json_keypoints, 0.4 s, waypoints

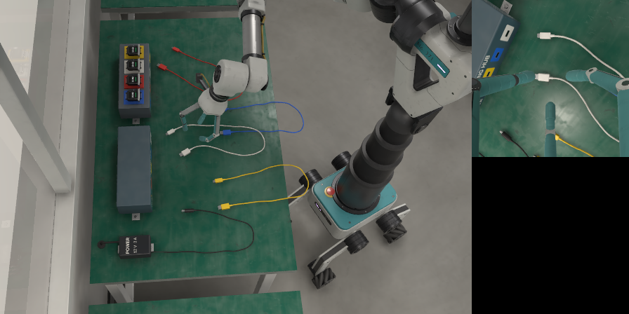R 550 -315 105, 28 -14 -95, -86 40 -32, 50, tips 0 -31 200, 27 16 199, -27 16 199. Base. Camera 941 398 1544, -28 -35 -89, -85 52 6
{"arm": {"points": [516.0, -298.4, 219.0, 580.2, -329.3, 116.3, 519.9, -301.5, 94.1], "thumb": [0.0, -31.2, 199.8], "index": [27.2, 15.8, 199.4], "middle": [-27.2, 15.8, 199.4]}, "base": [0.0, 0.0, 0.000]}

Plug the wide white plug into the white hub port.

{"arm": {"points": [566.4, -303.0, 189.0, 607.2, -309.0, 70.9, 536.9, -305.2, 67.5], "thumb": [0.0, -31.1, 199.7], "index": [27.8, 15.6, 199.6], "middle": [-27.8, 15.6, 199.6]}}
